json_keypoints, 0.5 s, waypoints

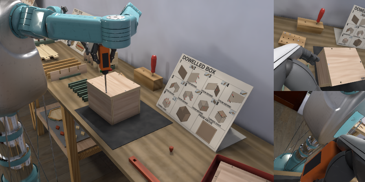R 236 -381 307, -10 1 -99, -51 86 6, 34, tips 2 21 122, 22 68 124, 5 72 127. L 370 -161 287, -62 -58 -52, -78 37 51, 96, tips 16 13 123, 21 -104 125, 4 -106 126. Base. Camera -672 -934 739, 80 35 -48, 41 -91 1
{"right": {"points": [248.5, -381.6, 426.5, 249.6, -404.2, 305.6, 222.3, -357.8, 308.7], "thumb": [2.0, 21.4, 122.3], "index": [21.5, 68.4, 124.0], "middle": [5.2, 72.3, 126.9]}, "left": {"points": [445.0, -91.1, 350.0, 325.4, -139.8, 316.9, 415.5, -182.4, 257.5], "thumb": [15.6, 12.5, 122.7], "index": [21.3, -104.0, 124.8], "middle": [3.7, -106.4, 125.5]}, "base": [0.0, 0.0, 0.000]}

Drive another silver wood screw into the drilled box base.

{"right": {"points": [249.5, -384.4, 410.4, 245.3, -399.9, 289.9, 226.0, -366.5, 292.5], "thumb": [16.9, 57.8, 110.9], "index": [20.9, 52.4, 118.5], "middle": [4.7, 51.6, 119.3]}, "left": {"points": [446.1, -93.0, 349.7, 326.6, -141.7, 316.6, 416.6, -184.1, 257.1], "thumb": [15.5, 12.6, 122.6], "index": [21.3, -105.9, 124.7], "middle": [3.8, -106.6, 125.5]}, "base": [0.1, 0.2, 0.000]}
